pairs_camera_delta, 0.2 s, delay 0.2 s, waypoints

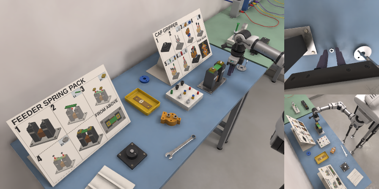R 507 -129 1338, -1 72 69, 60 -55 58, 25. Base. Camera 1736, 0 -72 -69

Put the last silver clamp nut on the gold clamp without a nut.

position x=+0 y=+6 z=+6 rotation rx=+0.0 ry=+0.0 rz=-0.1 | base forward=+0 left=+0 turn_left=+0.0
